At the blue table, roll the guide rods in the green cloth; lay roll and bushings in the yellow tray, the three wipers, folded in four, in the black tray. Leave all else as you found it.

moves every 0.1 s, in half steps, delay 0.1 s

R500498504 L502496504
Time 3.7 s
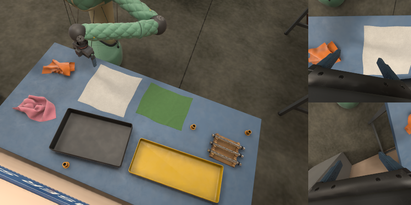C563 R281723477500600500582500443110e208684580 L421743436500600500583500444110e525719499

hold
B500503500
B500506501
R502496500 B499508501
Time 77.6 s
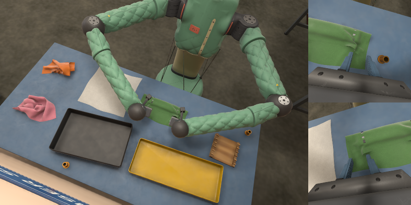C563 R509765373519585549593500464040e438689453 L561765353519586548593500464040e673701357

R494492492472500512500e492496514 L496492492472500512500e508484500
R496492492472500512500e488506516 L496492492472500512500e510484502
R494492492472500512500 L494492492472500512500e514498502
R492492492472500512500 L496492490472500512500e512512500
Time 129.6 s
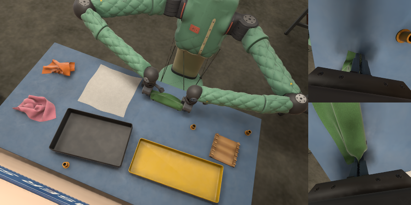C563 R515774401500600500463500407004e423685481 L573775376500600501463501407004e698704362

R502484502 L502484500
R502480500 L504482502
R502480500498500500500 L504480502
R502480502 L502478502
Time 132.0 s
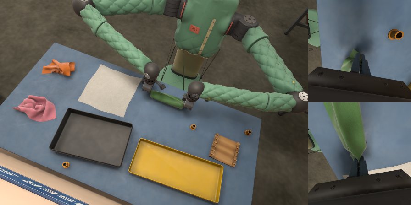C563 R515765400500600500463500407004e423682483 L573765376500600500463500407004e698699362

R500458496 L504460496
R502448494 L502452494e500480500
R502444490 L502446490e498474502
R502444482 L502442484
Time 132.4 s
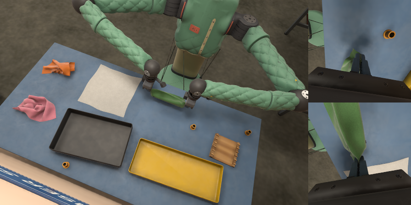C563 R515756399500600500463500407004e424677483 L573757375500600500463500407004e698696362

R502454468500498500500 L504452472
R503464454498498500500 L505462460
R505482448 L507480450498500502500
R505488444496498502500e521496454 L507488446
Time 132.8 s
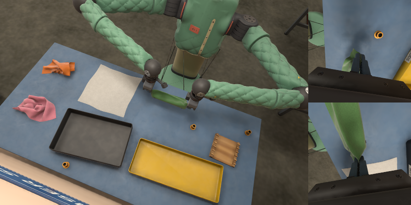C563 R515749391500600499464499407004e426674480 L573749368500600500463500407004e699691363

R505490442e523496452 L507490444496498502500
R505492444496500502500e523498454 L507492448496498502500
R505496444496500500500e523506454 L507494446496498502500
R505494444494498500500e523506456 L507494446496498502500
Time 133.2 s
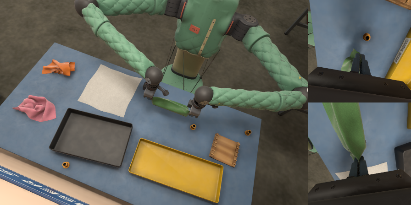C563 R516748379499600497464497407004e430673472 L575748356499600498464497407004e701691364

R505496444 L507494446496498502500
R505494444496498502500 L507494446496498502500
R505494444496498502500 L505494446496500500500
R503494444496498502500 L505494446496498500500e488502496
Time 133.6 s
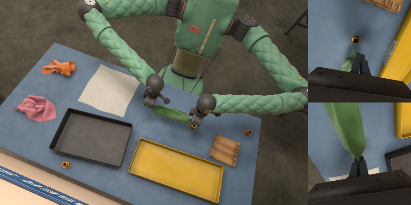C563 R517748366499600495466495406004e435673464 L576748344498600496466495406004e702692364

R503496442496498502500 L505494446496498502500e488504496
R503496442496500502500 L507494446494498502500e488506496
R505494444494500502500 L507494446e490510496
R503494444 L507494446496498502500e488506496
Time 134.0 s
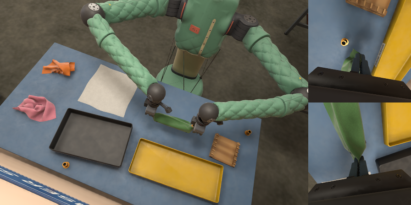C563 R518748353498600493467493406004e440673456 L577749332498600493466492406004e702692364

R503494444496498500500 L505494448496498502500
R503494446496498500500 L505492448
R501494444494498502500 L505492446496498500500
R501496444e537510454 L505494448496498502500
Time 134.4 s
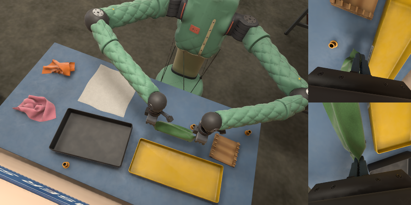C563 R519748341497600491468490406004e445674449 L578748319497600491467491406004e701692363

R503496444496498502500 L505494448496498502500
R503494444496498502500 L505492446496498502500
R501494446494500502500 L503492448494500502500e472502492
R503494444 L503492448
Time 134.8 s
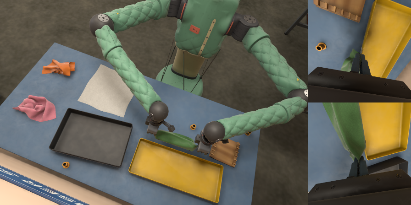C563 R520748328496599489469488406004e452675441 L579749307496599489469488406004e699693363

R501492444496498500500 L505492446496498500500
R503494446496498500500 L505492448496498500500
R501494444494498502500 L505492446494498502500
R501494446 L505492448
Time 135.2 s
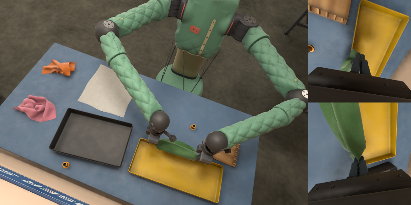C563 R521748316496599486470486406004e459677434 L580749295496599487469486406004e696693362

R503492446496498502500 L505492448496498502500
R501494446494498502500 L503492448e462504492
R501494444 L503492448496498502500
R501494444 L503492448494498502500
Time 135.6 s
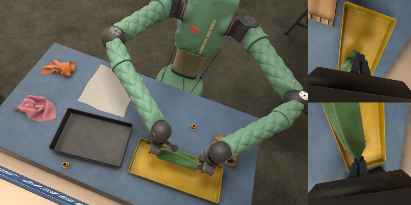C563 R522748303495599484471483406004e467679427 L582749283495599485470484406004e693694361

R501496450496498502500 L505492452
R503494452494498502500e555524461 L505492454496498500500
R501492458e557522459 L505492460496498500500
R498492464 L502492466
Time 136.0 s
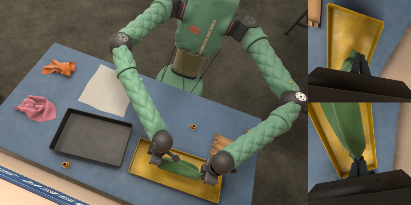C563 R523748291495598482472481406004e476681421 L583749272494598482472481406004e688694360

R498494474496500500500 L502492476
R498494480 L500492482
R498494488 L500492488498500500500
R500494494 L500492494
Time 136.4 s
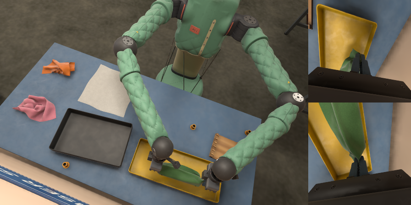C563 R523748285495598481472480406004e482683417 L583748266494598481472481406004e685694359

L500492500498498502500
hold
L500494504
hold
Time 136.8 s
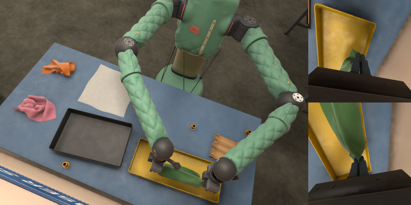C563 R523748284495598480472480406004e483683416 L583748266494598480473480406004e684695359

hold
hold
hold
R498496508 L502494506
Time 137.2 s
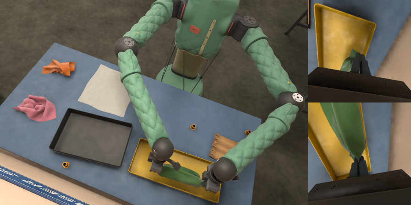C563 R523749284495598480472480406004e483683416 L583749266494598481473480406004e684695359

R500498510 L502498510500500498500
R502504516502500500500 L504504516502500498500
R504510522504500500500 L506508520504500498500
R506516526504500498500 L510514526506500498500
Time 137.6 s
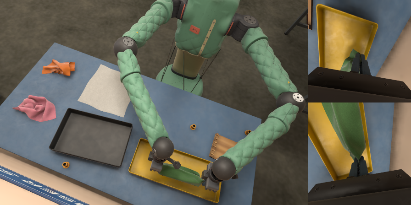C563 R523750286495598482472481406004e482683417 L584750267495598482472481406004e685695359

R508516528504500498500 L510516530506500498500e492514498
R508518530506500498500 L510518530506500498500
R508518532506498498500 L510516530506500498500
R506520530506500498500 L510518528506500498500
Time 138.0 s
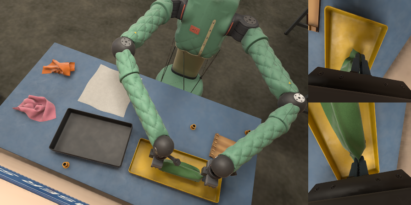C563 R525755292496599485472485405004e479685418 L586755273496599486472486405004e688696360

R506522528506500498500 L508520526504500498500
R504526522 L506524522504500498500
R502528518504500500500 L506526516504500498500
R502526512504500500500 L504526510504500500500
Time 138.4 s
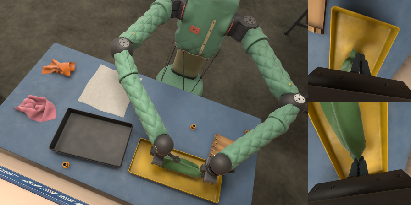C563 R526761296497599489473488405004e477687419 L587761278497599489472489405004e690699360

R500520504 L502520504
R498512502 L500512502502500500500
R498506504500500498500 L500504504
L500498504
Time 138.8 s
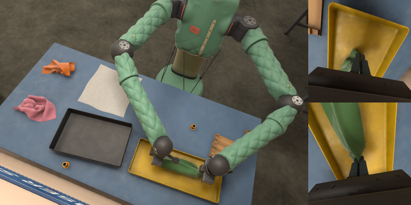C563 R527766297497600491473490404004e477690418 L587767278497600492472491405004e690702360

R500496504500500500500
hold
hold
hold
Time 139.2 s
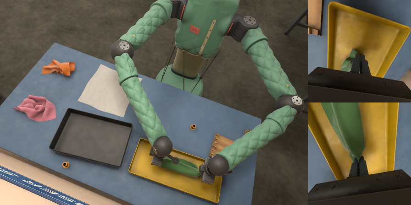C563 R527767297497600491472491404004e477691418 L587767278498600492472491405004e690703360

R498498504 L500496502
R498502504 L502500502e476508494
R500504502 L502502502e476508494
R500502502 L502502502
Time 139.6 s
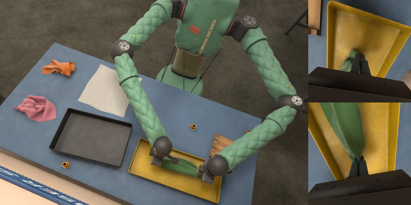C563 R526768297497600491472491404004e477691418 L587768278498600492472491405004e690703360

R500504504 L502504502500498500500
R500502504 L502502502
R500502502 L500502502
R500504502 L500504502
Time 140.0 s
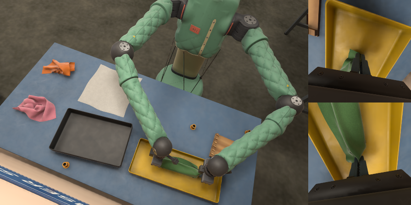C563 R527770297497600491472491404004e477692418 L587770278497600492472491404004e690703360

R500506502 L500506502
R500506502502500498500 L500506502
R500504504 L502504502
R500502504500500500500 L502502502
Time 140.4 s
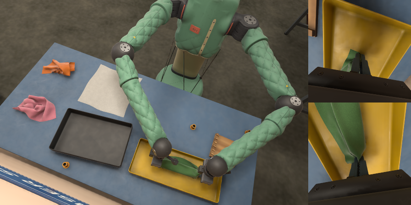C563 R527772297498600492472492404003e478694417 L587772278497600492472491404004e690704360

hold
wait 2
R498498502
hold
hold
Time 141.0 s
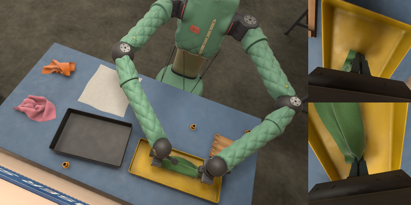C563 R527772297498600492472491404003e478694417 L588772278497600492472491404004e690705360

hold
hold
R500494504 L500494504
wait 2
L500494502
R498496504500500500540 L500494502500500500540
R498498504500500500540 L500498502500500500540
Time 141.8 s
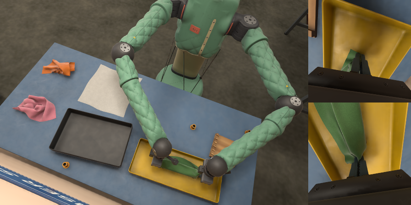C563 R527772297498600492472491404003e478694417 L588772278497600492472491404004e690705360

R498498502500500500540 L500498502500500500540
R500498502500500500539 L498496504500500500539
L498496504
hold
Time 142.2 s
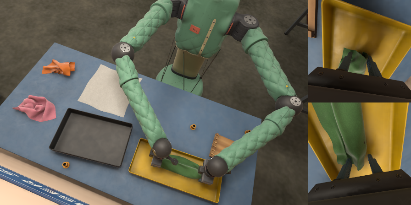C563 R527772297498600492472492404055e478694417 L588772278497600492472492404044e690705360

hold
hold
hold
R496496504 L502494502
R490492506 L506492500
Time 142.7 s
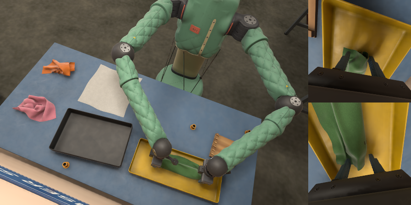C563 R527772297498600492472492404055e478694417 L588772278497600492472492404055e690705360

R480484510 L514488496498500498500
R472476514 L522480494
R470468518 L524472494
R472462520 L522466496
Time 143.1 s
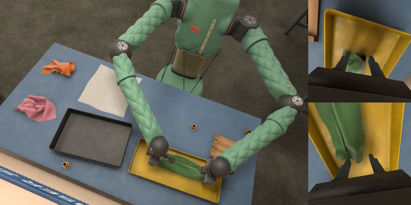C563 R522769299498600492472492404055e475693419 L591770277498600491472491404055e692704360

R474458520 L518462498
R478458520 L514460500
R480458520 L512460500
R480458520 L514462500e492490500
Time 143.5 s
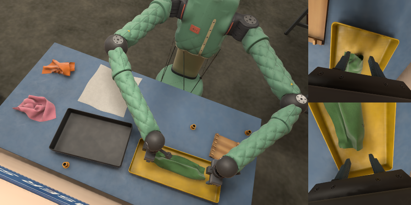C563 R517761302498600492472491404055e470688423 L595763276498600491472491404055e695702361

R482462518 L512466502e486490496
R484468516 L508468502
R490474510 L504476502
R492484508 L504486502
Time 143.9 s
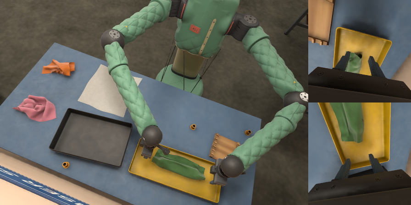C563 R514754305498600492472491404055e466684427 L597756276498600491472491404055e697698362

L502492502
R498494504
hold
hold
hold
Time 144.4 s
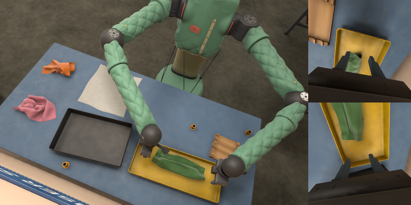C563 R513753306498600492472492404055e465683428 L598755276498600491472491404055e698697362

hold
hold
R498498504 L498496504
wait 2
R498496504500500500495 L498494504500498500540
R496496506500496500500 L494496504500494500540
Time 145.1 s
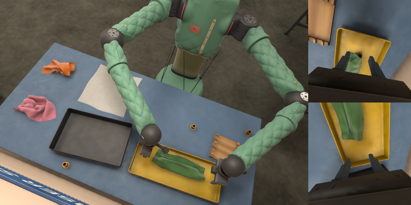C563 R513753306498600492472492404055e465683428 L598755276498600491472491404055e698697362

R494494508500490500500 L488496506500490500540
R490494512500480500500 L480496510502480502540
R488494516500472500500 L472494514502470502500
R486494518502468500500 L468496516502466500500
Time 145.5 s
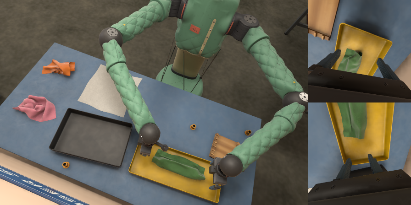C563 R511752307498600492483492402050e463683429 L595755277498600492484492402110e696698361

R486492518502468502500 L468496516502466500500e454504489
R486492518502468502500 L470496514502464502500e458500491
R488492518502468500500 L470494514500464502500e456506489
R486492518502468500500 L468496516500466500500e456508491
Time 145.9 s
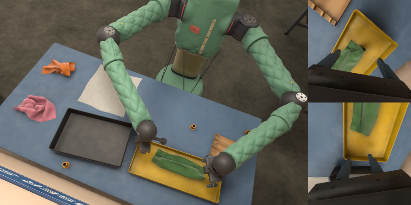C563 R509752311499600493507493400050e460684432 L588755279499600493510493401110e691697360

R486492520502468500500 L468496516502466500500
R486494520502468500500e500510498 L468496516502466502500
R486492518502468500500 L466494516502464502500
R486492518502470502500 L470494516502466502500
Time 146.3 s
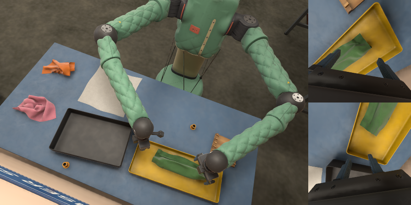C563 R506751314501600494530494405050e457684434 L581755282500600494535494407110e686696359

R486496518502468502500 L470496514502466502500
R486494518502468500500 L468496514502466500500
R486492518502468500500 L468498516502466500500
R486492518500468500500 L468496516502466502500
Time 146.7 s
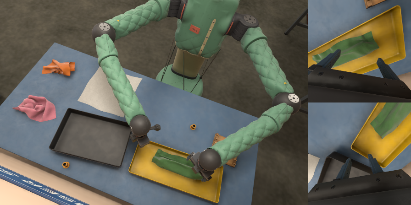C563 R502750317501600496552496415050e454684437 L575755284501600496558496419110e681697358

R486492518500468500500 L470496516502466502500e458506495
R486494520502470502500 L470496516502466500500e454506495
R486492518502470502500 L470496514502466500500e452506495
R488494518502468500500 L470498514502466502500
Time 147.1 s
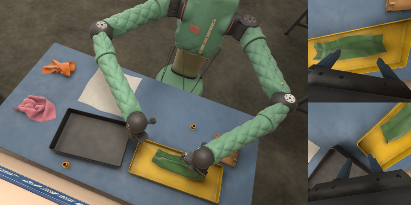C563 R499749321501600497570497429050e451684440 L568755287501600498577498436110e676696358

R486494518502468500500 L470498514502466502500
R486492518502468502500 L468498516502464502500
R486492518502470502500 L470504516500466500500
R490492516502472500500 L476520512500474500500
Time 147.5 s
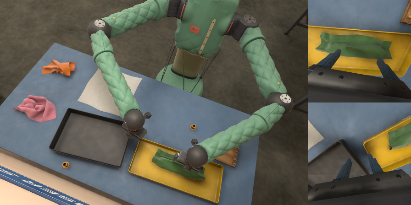C563 R496748324501600498585499448050e448685443 L561755290500600499591500458110e671697357

R492494514502476500500 L484534508500482500500
R494494510502480500500 L492540506500490502500e474528498
R496494508500486500500 L498534504500496502500
R496494508500490500500 L502522502
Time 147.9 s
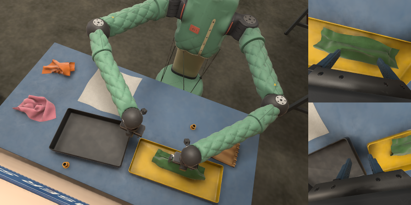C563 R494748326501600500593499463050e446685444 L558763291500600500595500470110e667700357

R498496506500494502500 L502512502
hold
hold
R500496502
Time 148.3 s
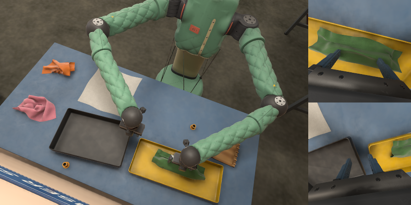C563 R494747327500600500594500466050e446685445 L558766291500600500595500470110e668702357

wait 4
R504496500 L502498500
hold
hold
hold
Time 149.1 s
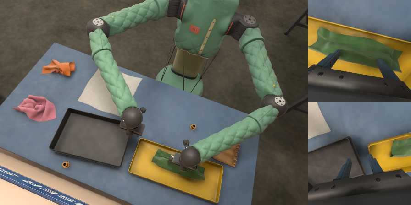C563 R494747327500600500594500466050e446685445 L558766291500600500595500470110e667702357

hold
L502498504
L502502502
L502504502
L502502502
L502500502
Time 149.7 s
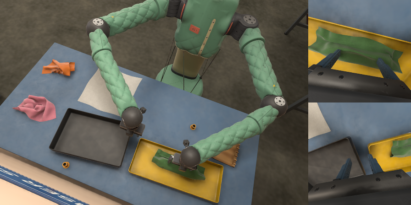C563 R494747327500600500594500466050e446685445 L558767291500600500595500470110e668702357

L500502502
L500502502
L502502502
L502500502
